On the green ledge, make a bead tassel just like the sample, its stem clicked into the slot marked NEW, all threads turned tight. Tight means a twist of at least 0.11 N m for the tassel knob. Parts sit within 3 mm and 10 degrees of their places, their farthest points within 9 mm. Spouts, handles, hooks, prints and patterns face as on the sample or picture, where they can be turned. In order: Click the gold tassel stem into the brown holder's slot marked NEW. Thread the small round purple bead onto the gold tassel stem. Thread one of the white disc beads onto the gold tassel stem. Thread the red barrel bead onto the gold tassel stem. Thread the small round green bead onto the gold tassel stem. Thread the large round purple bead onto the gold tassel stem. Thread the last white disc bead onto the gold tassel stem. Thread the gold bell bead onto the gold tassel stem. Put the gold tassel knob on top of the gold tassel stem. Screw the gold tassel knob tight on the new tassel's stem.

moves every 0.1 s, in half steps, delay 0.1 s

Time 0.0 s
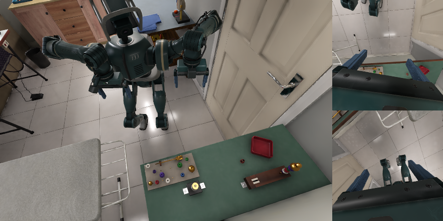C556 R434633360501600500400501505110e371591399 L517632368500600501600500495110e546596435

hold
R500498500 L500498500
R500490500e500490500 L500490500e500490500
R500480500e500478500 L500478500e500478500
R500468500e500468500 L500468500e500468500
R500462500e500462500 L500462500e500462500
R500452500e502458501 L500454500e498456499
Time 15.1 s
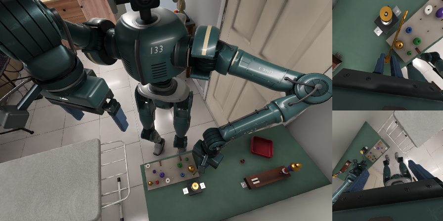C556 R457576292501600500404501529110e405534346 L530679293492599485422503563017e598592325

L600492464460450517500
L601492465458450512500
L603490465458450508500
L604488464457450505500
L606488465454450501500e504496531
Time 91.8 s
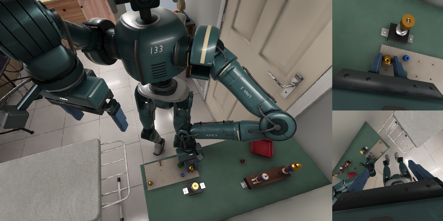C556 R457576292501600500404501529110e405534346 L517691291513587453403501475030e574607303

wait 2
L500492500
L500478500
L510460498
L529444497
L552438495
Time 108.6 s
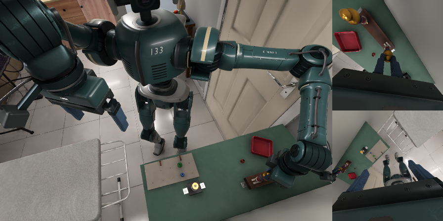C556 R457576292500600500404501529110e405534346 L582659278499600500439499421017e607588347

hold
hold
L498500499499476502510
L499500497499448502507
L501500498500416500500
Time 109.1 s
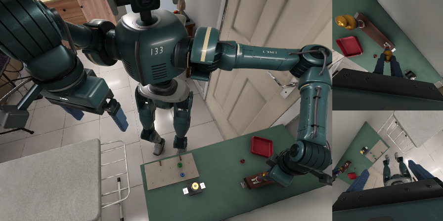C556 R457576292500600500404501529110e405534346 L582659278499600499433499426019e607588347

L502500501500394500500
L500500500499384502500
L500500500499380502500
L500500500500382500500
L500500500500380500500
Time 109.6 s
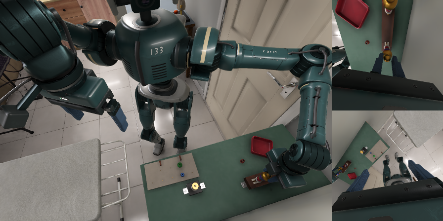C556 R457576292501600500404501529110e405534346 L582659277500600498519498402024e607588347

L500500500499382502500
Re500498500 L502500501499382502500e500506500
L502500501499380502500
L500500500499380502500
L499502502502382501500
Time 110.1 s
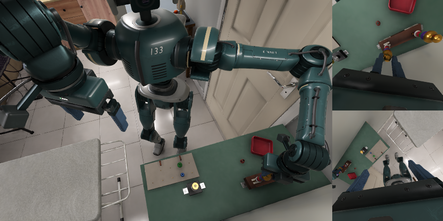C556 R457576292501600500404501529110e405534346 L582659277501600499596498471024e607588347

L500500500500382500500
L500500500499382502500
L502500501499380502500
L502500501499380502500
L500500500499380502500
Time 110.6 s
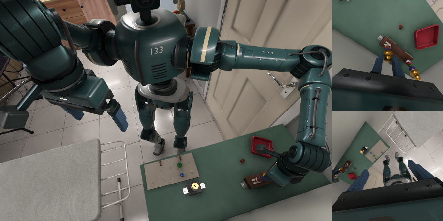C556 R457576292500600500404501529110e405534346 L582659278501600501570498571024e607588346

L497500501499382502500
L497500501500382500500
L500500500500382500500e501506503
L500500500499384502500
L500500500499404502500
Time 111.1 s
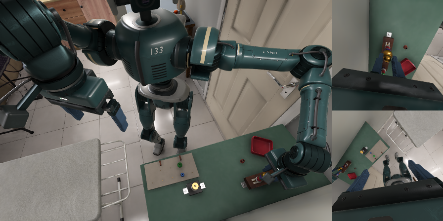C556 R457576292501600500404501529110e405535346 L582659278500600502470499595024e607588346

L500500500500430500500
L500500500500462500500
hold
hold
hold
